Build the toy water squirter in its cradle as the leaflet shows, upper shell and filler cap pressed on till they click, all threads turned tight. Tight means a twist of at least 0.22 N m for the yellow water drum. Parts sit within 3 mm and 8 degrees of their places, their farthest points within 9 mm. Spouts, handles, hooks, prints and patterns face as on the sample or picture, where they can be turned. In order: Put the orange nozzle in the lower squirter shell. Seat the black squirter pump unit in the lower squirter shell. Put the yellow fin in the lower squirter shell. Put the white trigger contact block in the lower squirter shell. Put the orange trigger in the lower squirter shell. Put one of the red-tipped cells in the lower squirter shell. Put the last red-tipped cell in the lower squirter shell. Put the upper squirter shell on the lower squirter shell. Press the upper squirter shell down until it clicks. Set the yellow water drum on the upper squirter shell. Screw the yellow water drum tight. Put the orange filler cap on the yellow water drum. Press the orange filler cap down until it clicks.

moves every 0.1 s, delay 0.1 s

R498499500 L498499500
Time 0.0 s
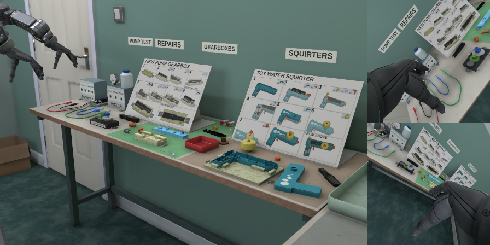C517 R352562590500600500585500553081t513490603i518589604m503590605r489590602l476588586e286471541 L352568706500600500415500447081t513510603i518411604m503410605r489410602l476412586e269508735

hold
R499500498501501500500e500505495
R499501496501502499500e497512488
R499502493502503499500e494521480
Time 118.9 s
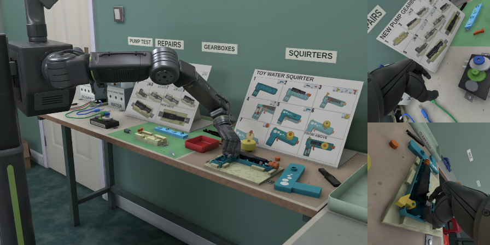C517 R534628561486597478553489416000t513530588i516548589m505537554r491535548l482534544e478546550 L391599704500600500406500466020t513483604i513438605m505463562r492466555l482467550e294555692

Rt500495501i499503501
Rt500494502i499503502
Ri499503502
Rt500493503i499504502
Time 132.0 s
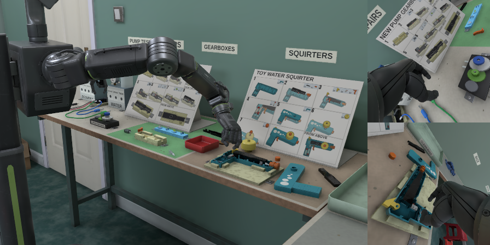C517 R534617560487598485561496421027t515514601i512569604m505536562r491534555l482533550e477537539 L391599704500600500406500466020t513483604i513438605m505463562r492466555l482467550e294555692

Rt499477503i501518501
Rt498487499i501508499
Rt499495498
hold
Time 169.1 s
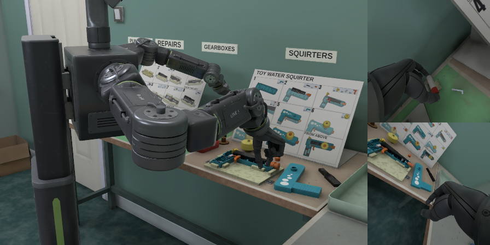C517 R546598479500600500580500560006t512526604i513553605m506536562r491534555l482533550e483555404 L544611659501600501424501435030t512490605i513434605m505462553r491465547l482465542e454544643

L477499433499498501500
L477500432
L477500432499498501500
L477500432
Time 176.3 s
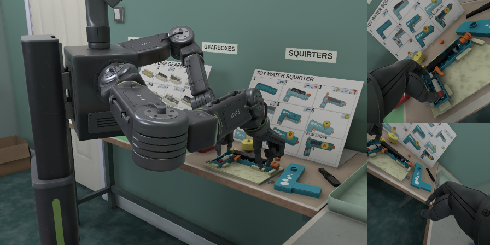C517 R546599479500600500580500560006t512526604i513553605m506536562r491534555l482533550e483554404 L528618553500600500433500426023t513486605i512438605m505464562r491466556l482467550e491531595

Lt500497500i500503500
Lt500498499i500504499
Lt501485496i502517496m500500498r500500498l500500499
Lt500494499i501505499m500499500r500500499l500500501
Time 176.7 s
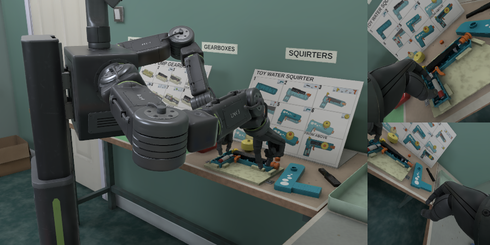C517 R546599479500600500580500560006t512526604i513553605m506536562r491534555l482533550e483554404 L528618553500600500433500426014t513480604i512443605m505464562r491466556l482467550e491531595

Lt501485496i502512496m500500498r500500498l500500499
Lt500507502i499491502m500500501r500500501l500500501
Li499491502
hold
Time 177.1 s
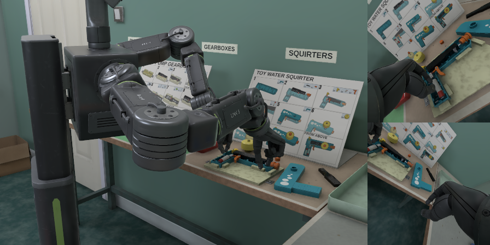C517 R546599479500600500580500560006t512526604i513553605m506536562r491534555l482533550e483554404 L528618553500600500433500426002t513471603i514450603m505464561r492466555l482467550e491531595

hold
L499500500
L498503500
L498507499e502510501
L498509499e502512501
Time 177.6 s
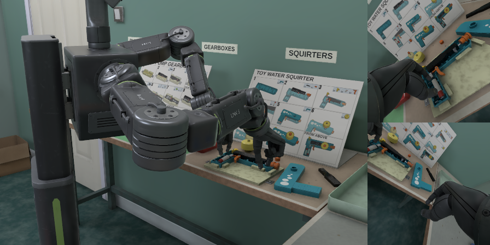C517 R546599479500600500580500560006t512526604i513553605m506536562r491534555l482533550e483554404 L528618553500600500433500426013t513479605i513443605m505464562r492466555l482467550e492533595

L498509500
L499509501
L499508501
L499507500
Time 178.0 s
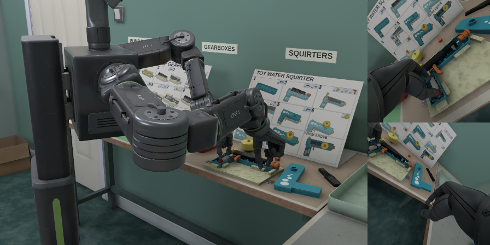C517 R546599479500600500580500560006t512526604i513553605m506536562r491534555l482533550e483555404 L528621553500600500433500426013t513479605i513443605m505464562r492466555l482467550e492535595

hold
Lt500501500
hold
Li500501501
Lt500501500
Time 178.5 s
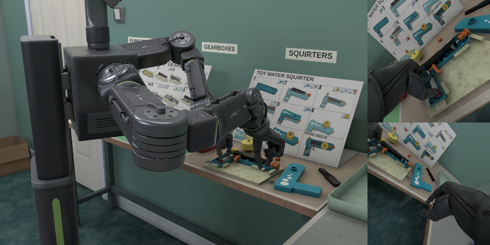C517 R546599479500600500580500560006t512526604i513553605m506536562r491534555l482533550e484555405 L528622553501600500433500426014t513479604i513443605m505464562r492466555l482467550e492536595

Lt500494499i500505499
Lt501487497i502512497m500500498r500500498l501500498
Lt501488497m500500497
L498503501t501496499i501504499r500500497
L498497502t500502501i499497501m500500497l500500498
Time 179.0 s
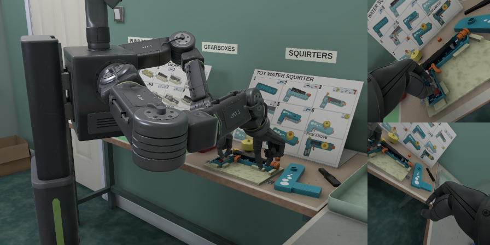C517 R546599479500600500580500560006t512526604i513553605m506536562r491534555l482533550e484555405 L528622552500600500433500426000t513469602i514453603m505464560r492466554l483467549e492536595

L499489502t500505502i499494502m500500497r500500498l500500498
L499482501t499506502i499495502r500500498e497485501
L498477500t499507501i499493501m500499503r500501502l500500502e496478497
L498479500t500506501r500500504e496479497
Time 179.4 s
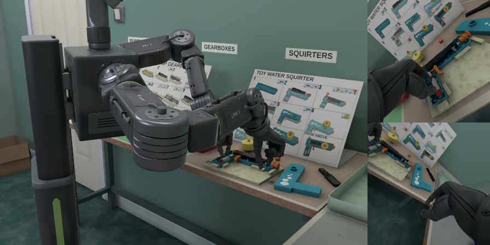C517 R547599479500600500580500560006t512526604i513553605m506536562r491534555l482533550e484555405 L528619553500600500433500426007t513474604i513447605m506463557r492466551l482467547e492534595

L499482500e497485497
L499488500i500499500m500500502l500500501e498490498
L499493501l500500501e498490496
hold
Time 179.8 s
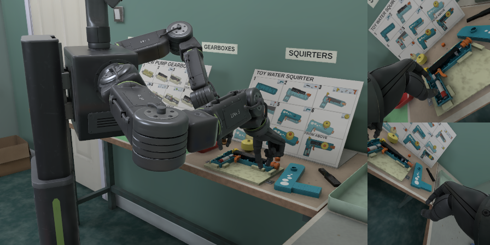C517 R546598479500600500580500560006t512526604i513553605m506536562r491534555l482533550e483555404 L528613553500600500433500426014t513479605i513442605m506463561r492466555l482467549e490527595

L499498501m500501501
hold
hold
hold
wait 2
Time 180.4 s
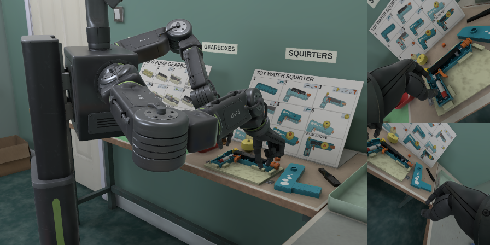C517 R546599479500600500580500560006t512526604i513553605m506536562r491534555l482533550e483555404 L528612553500600500433500426014t513479605i513442605m506464562r492466556l482467550e490526594

L499497507t500505500i500494500e498493499
L500495517501501501500t500511500i500489500e494484502
L503495533502501502500t500515500i500485500e490483513
L504497547503502502500e487488525
L506498559503502503500e484497539
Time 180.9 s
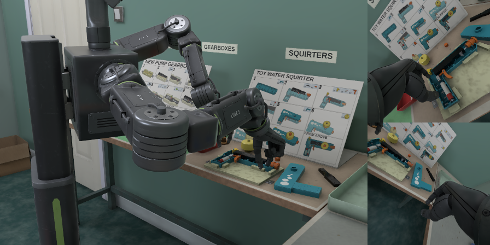C517 R546599479500600500580500560006t512526604i513553605m506536562r491534555l482533550e483555404 L528611558499600501432500426028t513488605i513433605m506464562r492466556l482467550e488522595

L506499567503502503500
L507500571504502503500i500499500
L507500572504502503500
L507499572504502504500
